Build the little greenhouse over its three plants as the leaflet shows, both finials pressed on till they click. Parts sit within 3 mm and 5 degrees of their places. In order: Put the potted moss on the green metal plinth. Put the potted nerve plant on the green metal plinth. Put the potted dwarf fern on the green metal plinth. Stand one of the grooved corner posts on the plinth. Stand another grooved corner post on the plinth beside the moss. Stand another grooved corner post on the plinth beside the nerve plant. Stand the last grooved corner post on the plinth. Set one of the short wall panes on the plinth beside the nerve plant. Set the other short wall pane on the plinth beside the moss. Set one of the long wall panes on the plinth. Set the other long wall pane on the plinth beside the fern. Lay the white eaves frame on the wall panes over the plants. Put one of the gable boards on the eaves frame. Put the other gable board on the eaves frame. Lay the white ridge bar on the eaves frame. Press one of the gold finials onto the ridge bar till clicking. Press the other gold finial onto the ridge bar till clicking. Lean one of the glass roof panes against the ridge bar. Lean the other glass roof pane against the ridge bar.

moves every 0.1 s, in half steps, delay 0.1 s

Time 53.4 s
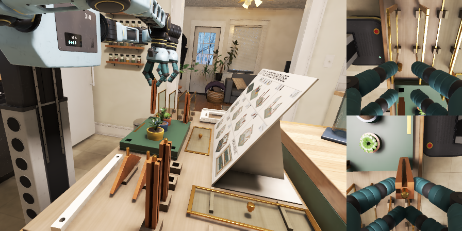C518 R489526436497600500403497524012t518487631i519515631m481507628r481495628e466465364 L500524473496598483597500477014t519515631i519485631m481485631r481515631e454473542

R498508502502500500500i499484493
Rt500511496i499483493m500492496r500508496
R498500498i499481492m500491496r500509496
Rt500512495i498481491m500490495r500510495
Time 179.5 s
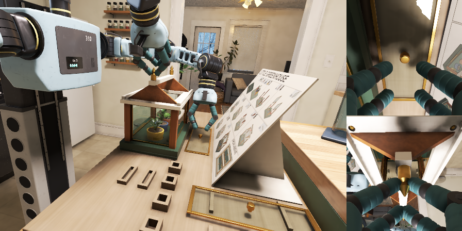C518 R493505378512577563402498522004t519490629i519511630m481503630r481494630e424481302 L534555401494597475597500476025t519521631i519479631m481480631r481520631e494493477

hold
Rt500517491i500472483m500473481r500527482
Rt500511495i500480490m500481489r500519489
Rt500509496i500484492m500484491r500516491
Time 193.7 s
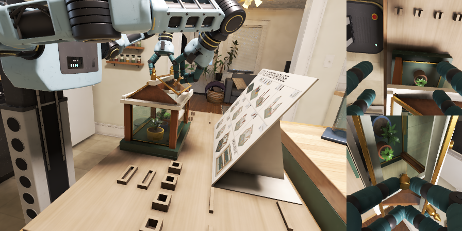C518 R514513402459575553420443519007t519489630i519512630m481505630r481496630e464482348 L495516451497598483599500485070t519543631i519457631m481457631r481543631e463464529

hold
Rt500521489i500466477
R495498495 L497500496
hold
R495498495
hold
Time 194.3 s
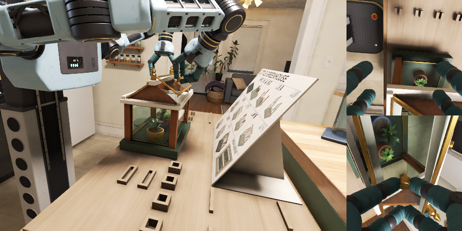C518 R514512401460575553420443519007t519489630i519512630m481505630r481496630e464482348 L495516451497598483599500485070t519543631i519457631m481457631r481543631e463464529

hold
hold
R495504497505498503500
R495508497507498505500
R495510497507498505500
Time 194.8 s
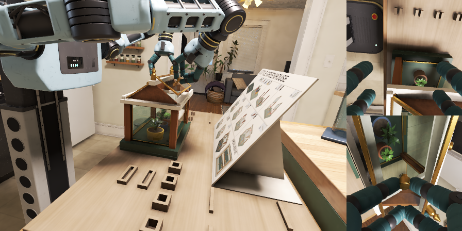C518 R514513401458573554421442518007t519489630i519512630m481505630r481496630e464483348 L495516451497598483599500485070t519543631i519457631m481457631r481543631e463464529

R496508499
R496508499
R496508499
R496512499
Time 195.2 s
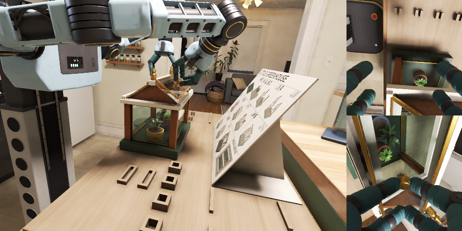C518 R513514401457572555421441516007t519489630i519512630m481505630r481496630e464484348 L495516451497598483599500485070t519543631i519457631m481457631r481543631e463464529

R496514499
R496516499
R495514497
hold
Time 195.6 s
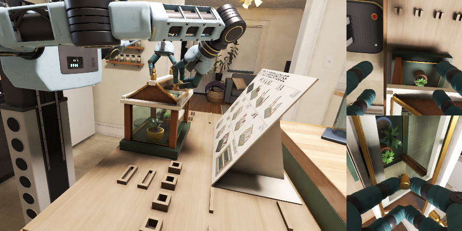C518 R513517401457572555421441516007t519489630i519512630m481505630r481496630e464485347 L495516451497598483599500485070t519543631i519457631m481457631r481543631e463464529

hold
hold
R498500498t500516492i501472483m500475483r500525483
Rt500505498i500490496m500491496r500509496
Rt500499500i500501500m500501500r500499500
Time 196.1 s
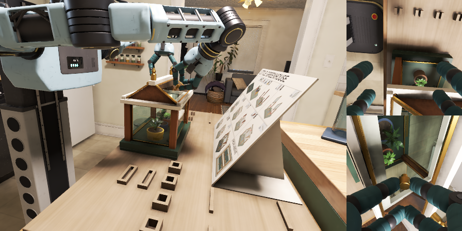C518 R513518401457572555421441516007t519489630i519512630m481506630r481495630e464485347 L495516451497598483599500485070t519543631i519457631m481457631r481543631e463464529

Rt500497500i500503500m500503500r500497500
Rt500496500i500505500m500505500r500495500
Rt500492500i500507500m500510500r500489500
Rt500491501m500510501r500489501
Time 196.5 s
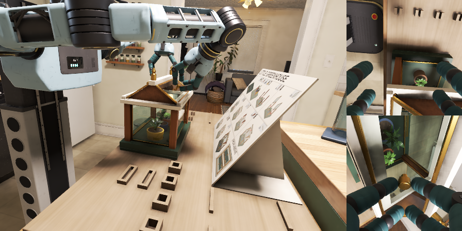C518 R514518401457572555421441516017t519484630i519517630m481511630r481489630e464485347 L495516451497598483599500485070t519543631i519457631m481457631r481543631e463464529

Rt500491502i500502501m500508501
R497496496
R505484487t500495501r500498500
R513470473
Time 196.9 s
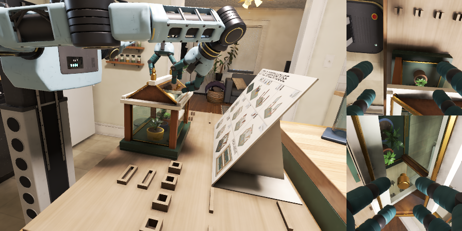C518 R514517401457572555421441517027t519477631i519520631m481518631r481482631e464485347 L495516451497598483599500485070t519543631i519457631m481457631r481543631e463464529

R510462451499500496500t500503500m500501500r500499500
R499464429496500491500t500501500i500505500m500506500r500494500
R483470399490502484500
R469472374487502476500t500496500i500507500m500507500r500493500e448468380
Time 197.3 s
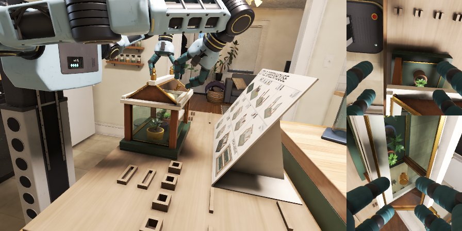C518 R515512391460575553419444518030t519476631i519523631m481522631r481477631e463482344 L495516451497598483599500485070t519543631i519457631m481457631r481543631e463464529

R456476358484504473500t500491500i500510500m500510500r500490500
R447478352484502473500t500495500i500505500m500505500r500495500
R433482355484502473500t500486500i500514500m500515500r500486500
R421488359484502471500t500496500i500505500m500506500r500495500
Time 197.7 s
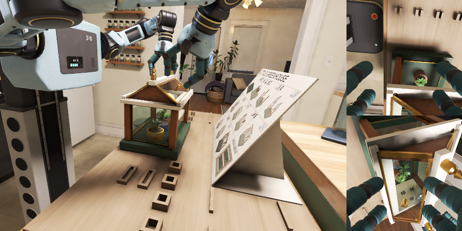C518 R508508368474584547412459524047t519467632i519531631m481531631r481469631e450477322 L495516451497598483599500485070t519543631i519457631m481457631r481543631e463464529

R407496370484502471500t500486500i500515500m500515500r500485500
R395502379484502471500t500496500i500506500m500505500r500494500
R386506385484502471500t500485500i500516500m500515500r500484500
R383506388484502471500t500494500i500507500m500507500r500493500
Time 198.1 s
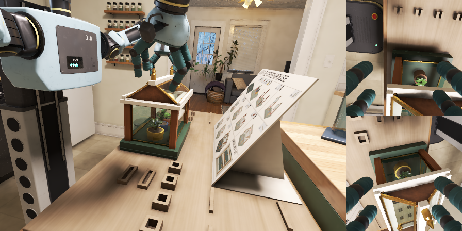C518 R495508350488591541407475528068t519458632i519542632m481541631r481458631e434478308 L495516450497598483599500485070t519543631i519457631m481457631r481543631e463464529

R387506391484502471500t500484499i500516499m500517499r500484499
R398504395486502472500t500483499i500518499m500519499r500482499
R416504409487502478500
R438502429491502486500r500490500
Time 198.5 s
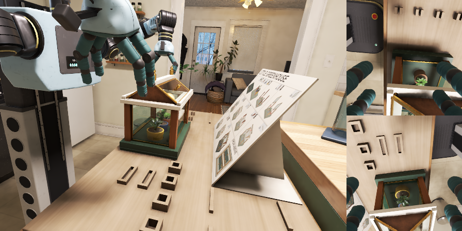C518 R478509332505594533405494531105t519438631i519560631m481560631r481440631e408483297 L495516450497598483599500485070t519543631i519457631m481457631r481543631e463464529

R462502457m500503500
R481500479495500497500
R492500493
hold
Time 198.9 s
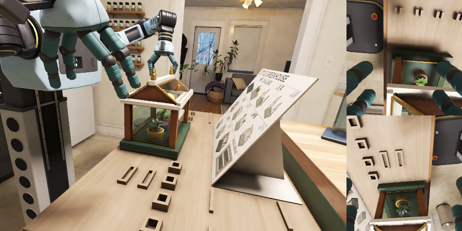C518 R472510325510595530405500532112t519434631i519566631m481566631r481434631e397486296 L495516450497598483599500485070t519543631i519457631m481457631r481543631e464464529

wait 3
R498498502
R501498504
hold
hold
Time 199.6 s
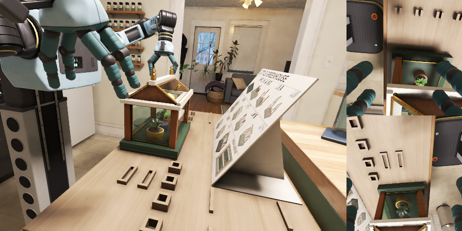C518 R472510325510595529405500532112t519434631i519566631m481566631r481434631e397486296 L495516450497598483599500485070t519543631i519457631m481457631r481543631e464464529

hold
hold
hold
hold
